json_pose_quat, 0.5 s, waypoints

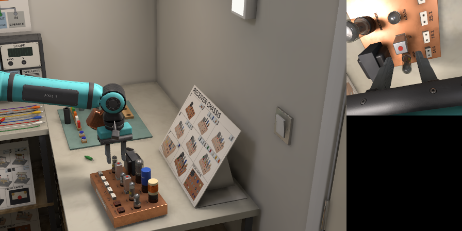R 184 -538 111, -1 0 -100, -47 88 0, 41. Base. Camera -1236 -869 948, 90 8 -42, 9 -100 0
{"arm": {"position": [0.184, -0.538, 0.111], "rotation": [0.004, 0.242, -0.970, 0.001], "gripper": 0.041}, "base": [0.000, 0.000, 0.000]}

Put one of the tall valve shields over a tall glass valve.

{"arm": {"position": [0.372, -0.430, 0.118], "rotation": [0.000, 0.234, -0.972, 0.001]}}
